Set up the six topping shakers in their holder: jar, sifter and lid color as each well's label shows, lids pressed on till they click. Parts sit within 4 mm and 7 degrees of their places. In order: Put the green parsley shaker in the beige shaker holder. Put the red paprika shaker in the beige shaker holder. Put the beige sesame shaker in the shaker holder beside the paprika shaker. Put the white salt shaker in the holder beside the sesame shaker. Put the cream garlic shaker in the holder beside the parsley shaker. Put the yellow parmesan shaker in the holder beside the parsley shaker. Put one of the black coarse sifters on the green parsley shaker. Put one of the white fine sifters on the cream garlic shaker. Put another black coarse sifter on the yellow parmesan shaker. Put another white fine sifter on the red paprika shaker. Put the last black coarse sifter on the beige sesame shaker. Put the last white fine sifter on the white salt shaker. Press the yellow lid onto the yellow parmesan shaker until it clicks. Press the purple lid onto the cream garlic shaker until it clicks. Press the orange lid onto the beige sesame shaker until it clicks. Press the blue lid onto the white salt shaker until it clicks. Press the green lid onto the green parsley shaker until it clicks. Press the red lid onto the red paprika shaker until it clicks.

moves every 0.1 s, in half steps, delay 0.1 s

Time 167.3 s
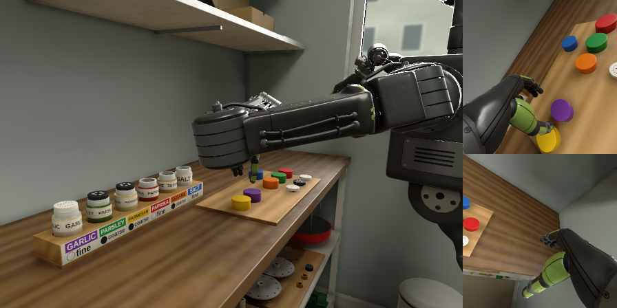C512 R606521565500600500430500571096t515488623i521606624m504606625r487607622l472604602e691504534 L513565477499600500548500412062t515492625i524415625m507415625r490460566l478461560e497523384

L589514549500506500500
L589514549499506498500e521520590
L587514548499506498500e526518586
L579510544502506499500e527514577
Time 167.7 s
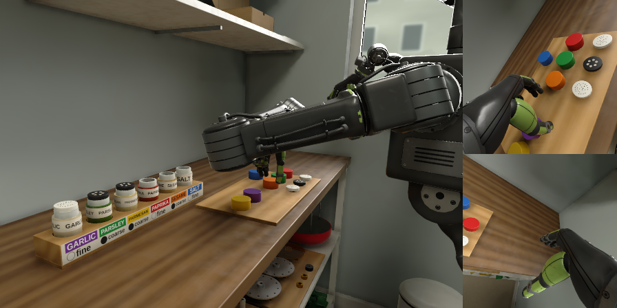C512 R606521565500600500430500571096t515488623i521606624m504606625r487607622l472604602e691504534 L535568490500600500544500410062t515492625i524415625m507415625r490460566l478461560e502530408

L570510537502506499500
L552506526
L533504516500502500500
L517502507
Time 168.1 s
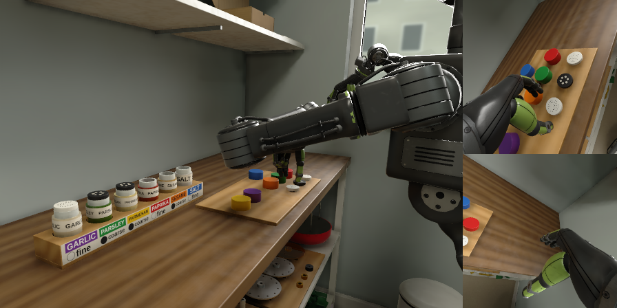C512 R606521565500600500430500571096t515488623i521606624m504606625r487607622l472604602e691504534 L548570498500600500541500409062t515492625i524415625m507415625r490460566l478461560e506532418

hold
L499498498
hold
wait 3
L499498496
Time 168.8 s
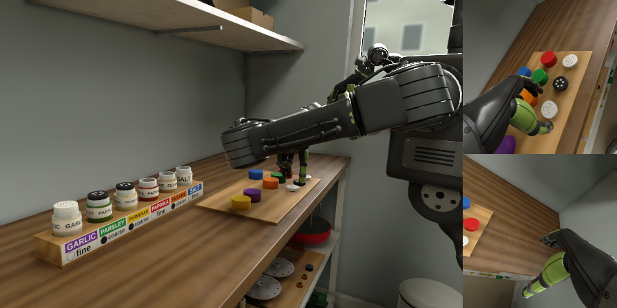C512 R606521565500600500430500571096t515488623i521606624m504606625r487607622l472604602e691504534 L550571499500600500541500409062t515492625i524415625m507415625r490460566l478461560e507532420

hold
hold
hold
L501510496t500495500i500505500m500505500
L501522496501500502500
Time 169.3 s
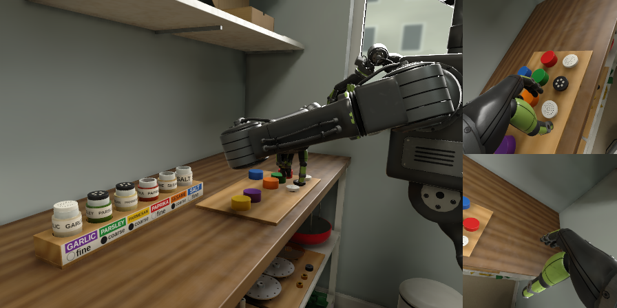C512 R606521565500600500430500571096t515488623i521606624m504606625r487607622l472604602e691504534 L550571499500600500540500409061t515492625i524415625m507415625r490460566l478461560e507533420

L499526496i500505500m500505500
L499524498t500496500i500505500m500505500
L499518498t500496500i500505500m500505500
L501510497t500496500i500505500m500505500
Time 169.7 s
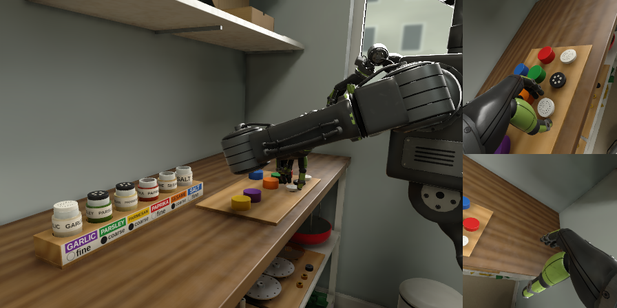C512 R606521565500600500430500571096t515488623i521606624m504606625r487607622l472604602e691504534 L550577499499600500541500409050t515487625i524421626m507421625r490460566l478461560e508535419

L501504497t500496500i500505500m500505500
Lt500496500i500505500m500504500
Lt500496500i500506500m500505500
L499498496t500495500i500506500m500504500
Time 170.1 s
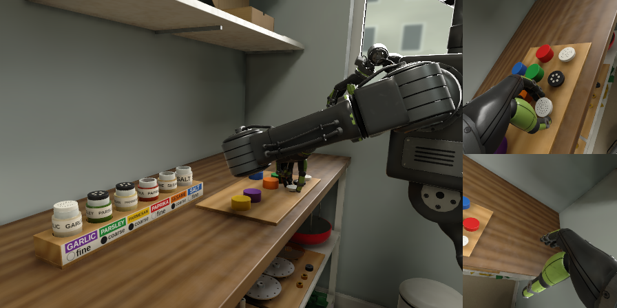C512 R606521565500600500430500571096t515488623i521606624m504606625r487607622l472604602e691504534 L550578499499600500540500409038t515481625i524428626m507428625r490460566l478461560e508536419

Lt500499500i500501500m499500500
L499496496t500492499i499503499m499502499r500500499l501500499
L496480495t501486497i499506498m500505498r500500497l501500497
L487460492t501481496i499509498m500508498
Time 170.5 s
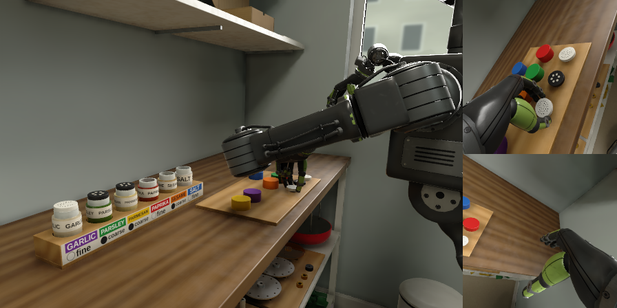C512 R606521565500600500430500571096t515488623i521606624m504606625r487607622l472604602e691504534 L550578499499600500540500409037t515481625i524430626m506429625r490460566l479461560e508536418

L461452480t501483496r500500497l501500497
L436454467500498500500t501483496i499511498m500509498r500500497l501500497e466464451
L420464458e463464430
L410470455500496500500r500500497l500500498
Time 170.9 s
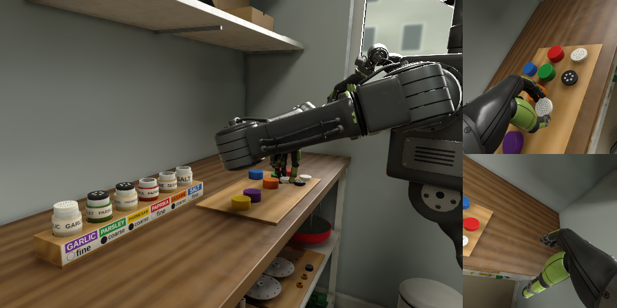C512 R606521565500600500430500571096t515488623i521606624m504606625r487607622l472604602e691504534 L540568494499600500541500409034t515479624i525430626m506430625r490460561l479461555e501529408

L408476454500496500500t501482496r500499497l500500498
L408480454500496500500
L408480454500496500500r500499498l500499498
L408480454500496500500
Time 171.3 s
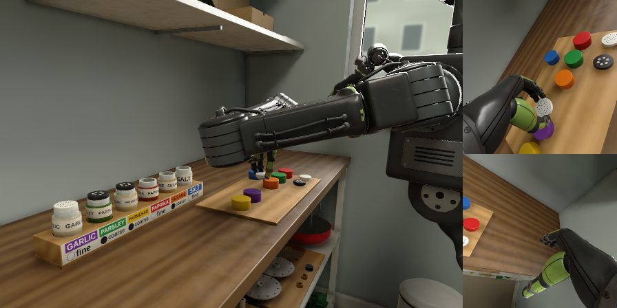C512 R606521565500600500430500571096t515488623i521606624m504606625r487607622l472604602e691504534 L522564485499600500543500410034t515479624i525431626m507430625r490460558l479461553e498525394

L405482453500496500500
L408482454500496500500t502482496r499499499l500499499e499474437
L408480454500496500500e502476438
L409480453500496500500e504478446
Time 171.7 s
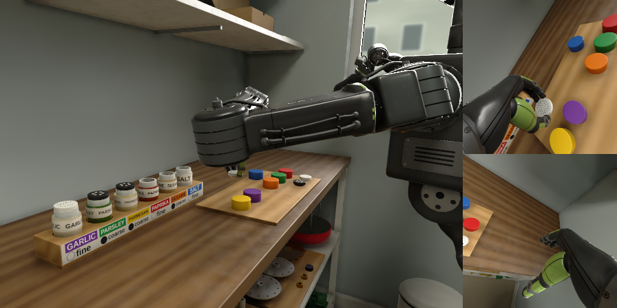C512 R606521565500600500430500571096t515488623i521606624m504606625r487607622l472604602e691504534 L501560476500600500546500411034t515479624i525431626m507430625r490459557l479460552e497520378

L408480454500496500500i498510497r500498499l500499499
L408480456
L410482455500496500500
L408482454
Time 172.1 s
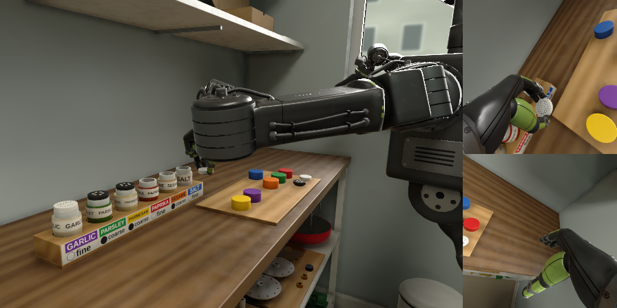C512 R606521565500600500430500571096t515488623i521606624m504606625r487607622l472604602e691504534 L478556465500600500548500413034t515480624i524431625m507430625r490457556l478458551e498515367

L409482453500496500500
L413482456501496502500
L420488460501496502500
L431494465
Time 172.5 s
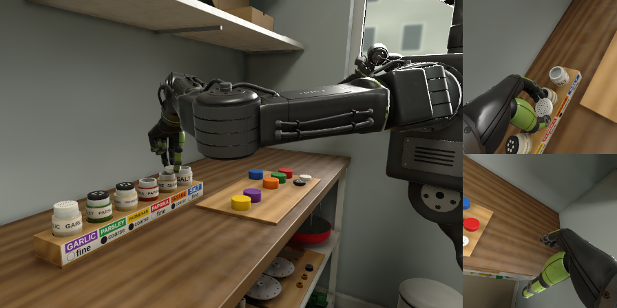C512 R606521564500600500430500571096t515488623i521606624m504606625r487607622l472604602e691504534 L460553456500600500551500414034t515480624i524431625m507430625r490457556l478458551e499514364

L448502474
L469508483
L487506492500498500500
hold
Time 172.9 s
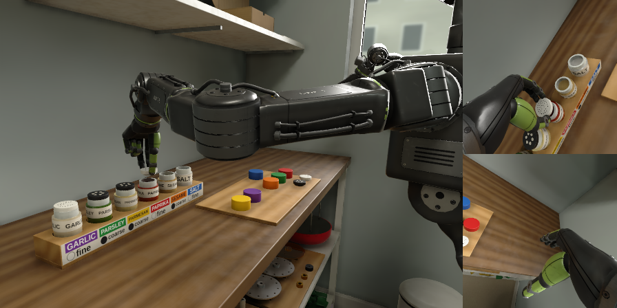C512 R606521564500600500430500571096t515488623i521606624m504606625r487607622l472604602e691504534 L448554450500600500552500414034t515480624i524431625m507430625r490457556l478458551e499515365

hold
hold
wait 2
L504498499
hold
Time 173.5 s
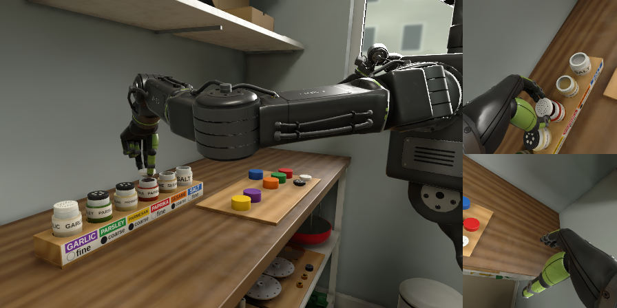C512 R606521564500600500430500571096t515488623i521606624m504606625r487607622l472604602e691504534 L448554450500600500552500415034t515480624i524431625m507430625r490457556l478458551e499515365

L502498499
hold
hold
L502504499499500504500
L503512501499500509500
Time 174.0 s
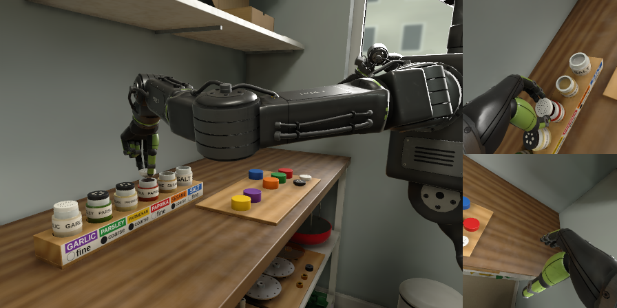C512 R606521564500600500430500571096t515488623i521606624m504606625r487607622l472604602e691504534 L448555450499600500552500415034t515480624i524431625m507430625r490457556l478458551e499515364

L502516499498500507500t503482496m500508497
L502514499
L502512499
L502510499
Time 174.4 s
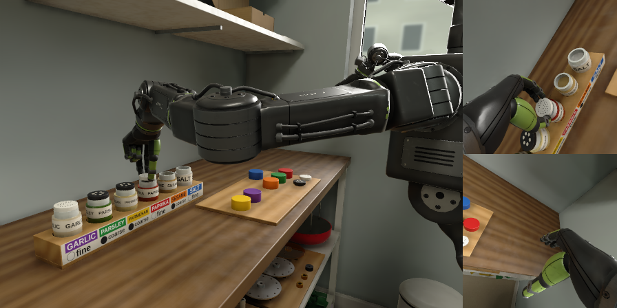C512 R606521564500600500430500571096t515488623i521606624m504606625r487607622l472604602e691504534 L448558450496600499552501415034t516480624i524431625m507431625r490457556l478458551e499516364

hold
hold
Lt501486497i498507498m500506498
L501498497t500495499i499502499m500502499
Lt500501500i500499500m500499500
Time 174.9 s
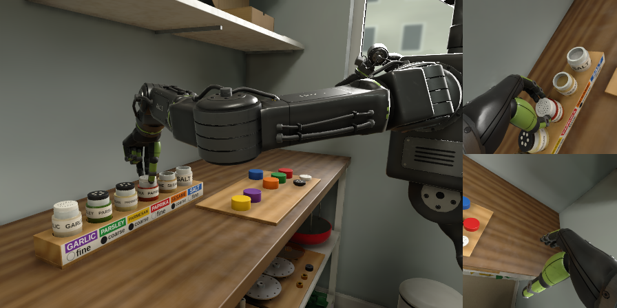C512 R606521564500600500430500571096t515488623i521606624m504606625r487607622l472604602e691504534 L448559450496600499552501415034t516480624i524431625m507431625r490457556l478458551e499516364

Lt500503500i501497500m500497500
L502492499t500505500i501495500m500495500e498490501
L504486501t499513500i500484500m500485500r500502504l500502504
L513478506t499509500i499487500m500487500r500501503l500501503
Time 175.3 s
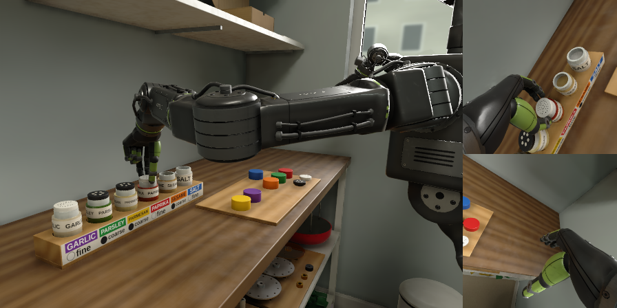C512 R606521564500600500430500571096t515488623i521606624m504606625r487607622l472604602e691504534 L448557450496600499552501415048t516487624i525423625m507423625r490457557l478459551e499515364

L529476515500502500500t499505500i499492500m500492500r500502507l501502506
L552482528r500500504l501500503
L573494540500502500500r500500504l500500503
L584504545499502498500r500500502l500500502
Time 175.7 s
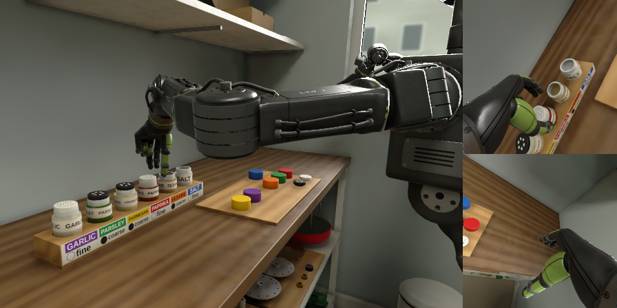C512 R606521564500600500430500571096t515488623i521606624m504606625r487607622l472604602e691504534 L456554455496600499551501414062t515492624i524415625m507415625r490459563l478460556e499514364

L587508550499504498500r500500502
L589512549
L589514549501504497500r500501501l501500501
L589514549r500501501
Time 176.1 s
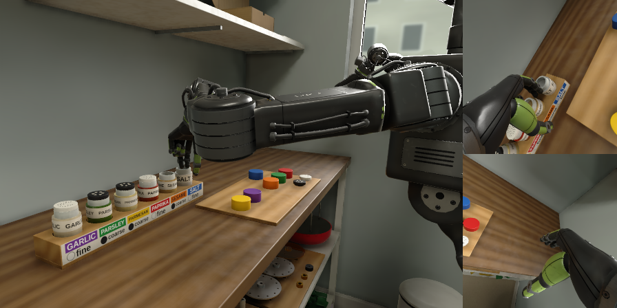C512 R606521565500600500430500571096t515488623i521606624m504606625r487607622l472604602e691504534 L478557468497600499549501413062t515492624i524415625m507415625r490459565l478460558e498517371

L589514549500502500500e493508547
L589514547500504500500r500500501l500501501
L589512549
L589514549501502497500
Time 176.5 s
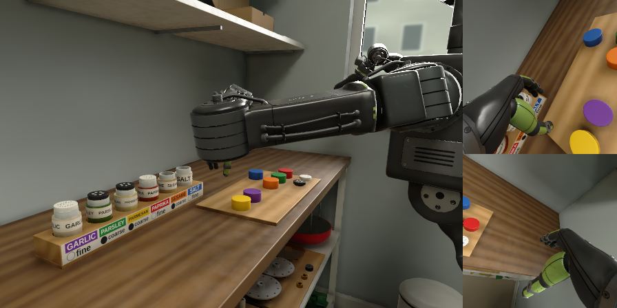C512 R606521565500600500430500571096t515488623i521606624m504606625r487607622l472604602e691504534 L495560478497600499547501412062t515492624i524415625m507415625r490460566l479461559e497519379

L587514548501504497500
L589514547
L589512547500502500500
L587512548500504500500e515512579
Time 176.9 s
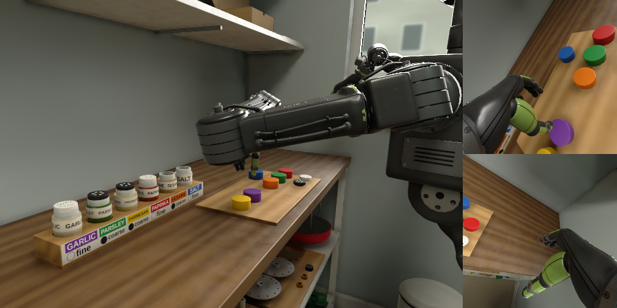C512 R606521565500600500430500571096t515488623i521606624m504606625r487607622l472604602e691504534 L515564489498600500546501411062t515492624i524415625m507415625r490460566l479461560e497524394

L587512548
L587512548501502497500
L589514547501504497500
L587514548
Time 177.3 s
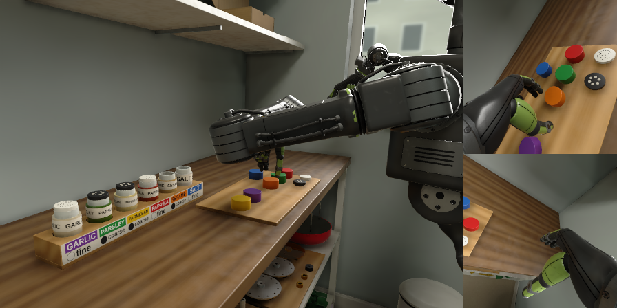C512 R606521565500600500430500571096t515488623i521606624m504606625r487607622l472604602e691504534 L537567502499600500543500410062t515492624i524415625m507415625r490460566l479461560e504529416

L584512547500502500500e542510577
L578510542e543506570
L570510537501504497500e541508558
L554508526
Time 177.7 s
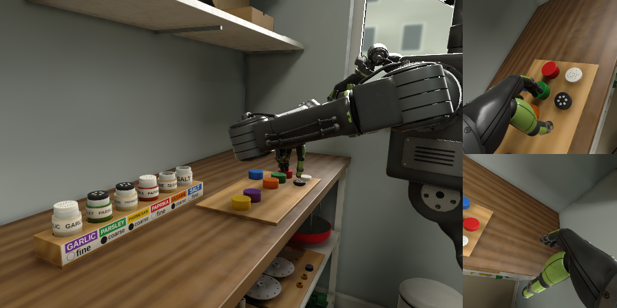C512 R606521565500600500430500571096t515488623i521606624m504606625r487607622l472604602e691504534 L552570511499600500542500409062t515492624i524415625m507415625r490460566l479461560e511530429

L533504516
L515500507
hold
hold
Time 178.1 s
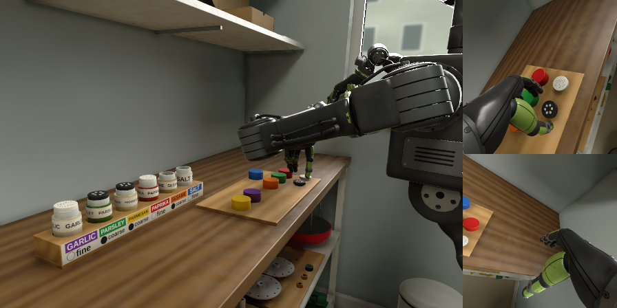C512 R606521565500600500430500571096t515488623i521606624m504606625r487607622l472604602e691504534 L559571515500600500541500409062t515492624i524415625m507415625r490460566l479461560e516532435

hold
L501498497
L501500497t500495500i500505500m499505500
L501510496
L499520496501500502500i500505500m500505500
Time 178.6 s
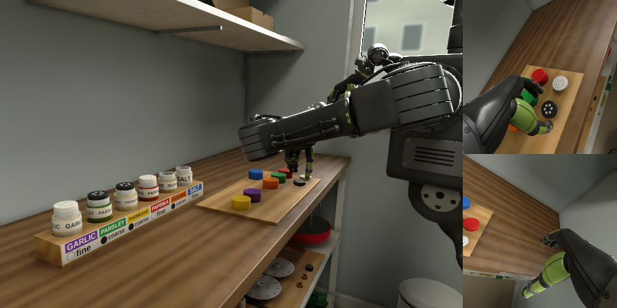C512 R606521565500600500430500571096t515488623i521606624m504606625r487607622l472604602e691504534 L559572515500600500541500409055t515488624i524418625m506419625r490460566l479461560e516532435

L499524496t500496500i500505500m500505500
L501524497t500496500i500505500m500505500
L499520498t500496500i500505500m500505500
L499512498t500496500i500505500m500505500
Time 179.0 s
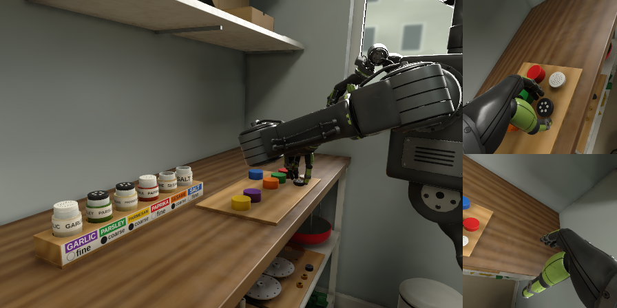C512 R606521565500600500430500571096t515488623i521606624m504606625r487607622l472604602e691504534 L559578515499600500541500409044t515484624i524424625m506425625r490460566l479461560e517535434

Lt500496500i500505500m500505500
Lt500496500i500505500m500505500
Lt500496500i500505500m500505500
Lt500499500i500501500m501500500
Lt500493499i500502499m500502499r500500499l500500499
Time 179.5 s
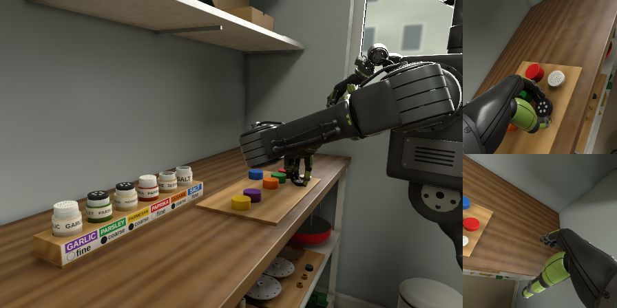C512 R606521565500600500430500571096t515488623i521606624m504606625r487607622l472604602e691504534 L559578515499600500541500409037t515481625i524429626m506430625r490460566l479461560e517535434

L499496496t501486497i499505499m500505498r500500497l501500497
L496478495t501481496i499508498m499508497
L487460492t501483496r500500497l501499497
L461454480t501483496i499510498m500510497r500500497l501499497e472470480
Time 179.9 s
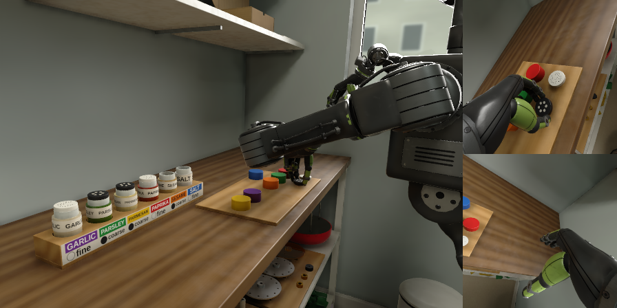C512 R606521565500600500430500571096t515488623i521606624m504606625r487607622l472604602e691504534 L558575515499600500541501409034t515479624i524429625m506430625r490460563l479461557e516534433

L436456467500498500500r500500497
L420462458m500509498r500500497l500500498
L412470455499496498500r500500497l500500498
L410476455
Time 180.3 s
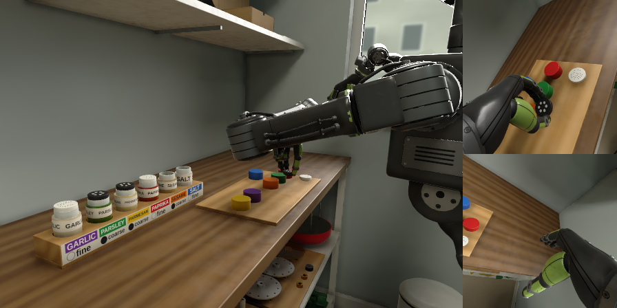C512 R606521565500600500430500571096t515488623i521606624m504606625r487607622l472604602e691504534 L543567508500600500542500409034t515479624i524430625m506430625r490460560l479460554e506529421

L408478454500496500500r500499498l500499498e462478428
L408480454
L408480456500496500500
L408482456r499499499l500499499
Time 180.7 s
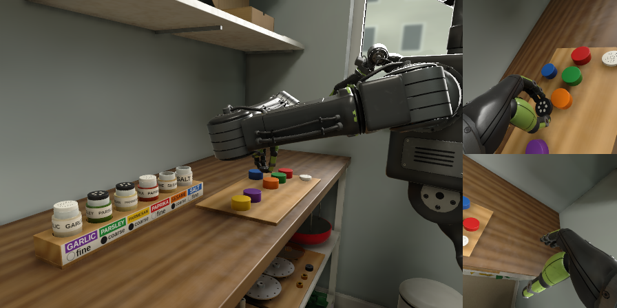C512 R606521565500600500430500571096t515488623i521606624m504606625r487607622l472604602e691504534 L523563498500600500544500410034t515479624i524430625m506430625r491459558l479459552e499524404

L408482454500496500500
L407480452
L408480454500496500500r500499499e491480439
L408480456501496502500e494478447
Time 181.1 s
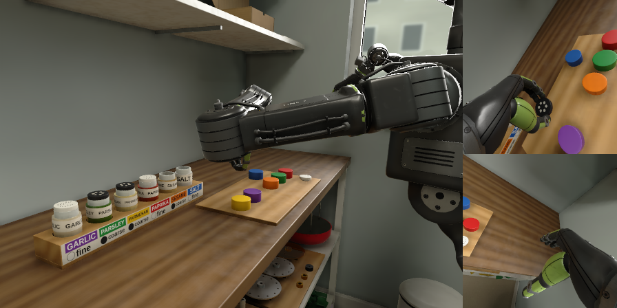C512 R606521565500600500430500571096t515488623i521606624m504606625r487607622l472604602e691504534 L502559488500600500547500412034t515479624i524430625m506430625r490458557l478458551e497521390

L410480455501496502500e496478453
L410482455500496500500
L408482454500496500500
L410482455500496500500
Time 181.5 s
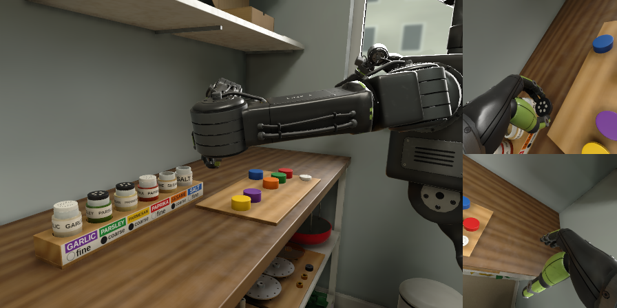C512 R606521565500600500430500571096t515488623i521606624m504606625r487607622l472604602e691504534 L485556480500600500549500413034t515479624i524430625m506430625r490458556l478458551e496518382

L413482456
L420488460501498502500
L428494464501496502500
L448502474
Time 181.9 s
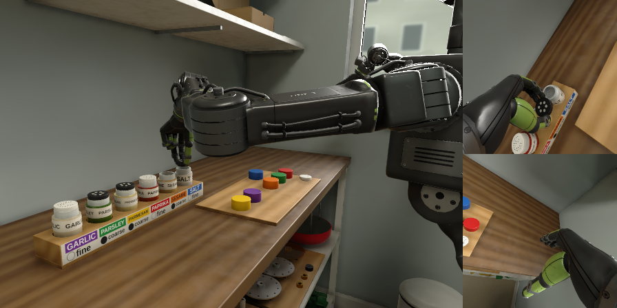C512 R606521565500600500430500571096t515488623i521606624m504606625r487607622l472604602e691504534 L463552469500600500551500414034t515479624i524430625m506430625r490458556l478458551e497516376

L469508483500498500500
L487506492
hold
hold
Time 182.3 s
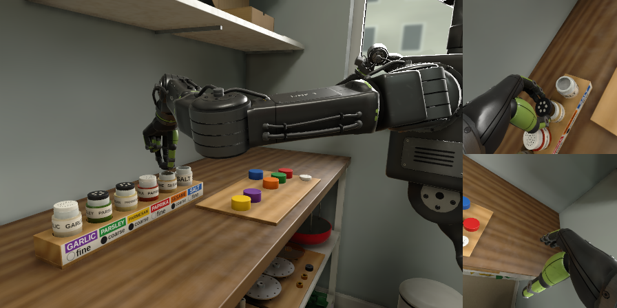C512 R606521564500600500430500571096t515488623i521606624m504606625r487607622l472604602e691504534 L457554467500600500552500415034t515479624i524430625m506430625r490458556l478458551e497516375

L503506497501500504500
L503514497502500506500
L503516497
L503514497501500502500
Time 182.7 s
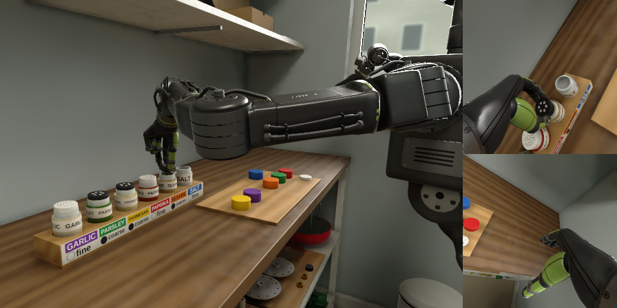C512 R606521564500600500430500571096t515488623i521606624m504606625r487607622l472604602e691504534 L457556466497600501552502415034t515479624i524430625m506430625r490458556l478458551e497517374

L501512497
L502510499
L502504499
hold
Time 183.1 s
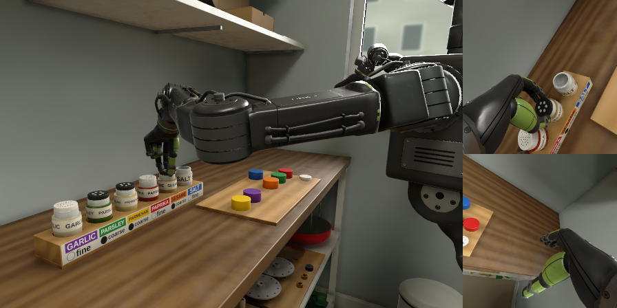C512 R606521565500600500430500571096t515488623i521606624m504606625r487607622l472604602e691504534 L457559466497600501552502415034t515479624i524430625m506430625r490458556l478458551e497518374

hold
Lt501491499i499505499m500505499
L501496497t500501500i500501500m500501500
Lt500502500i500498500m500498500
Lt500504500i500496500m500496500
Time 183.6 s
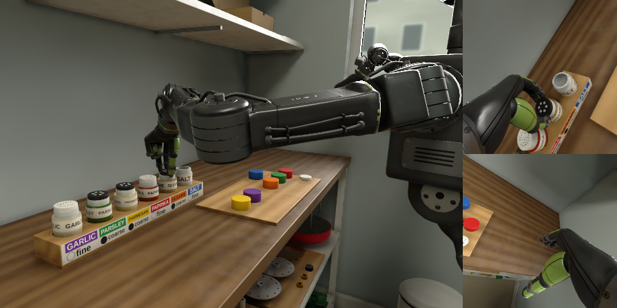C512 R606521565500600500430500571096t515488623i521606624m504606625r487607622l472604602e691504534 L457559466497600501552502415036t515481624i524429625m506430626r490458556l478458551e497518374

L501492497t500509500i500488500m500487500r500501502l500501501
L502486499t500511500i500487500m500486500r500503503l501503503
L513480506t500507500m500490500r500501506l500502505
L531478517500502500500r500501504l500501503
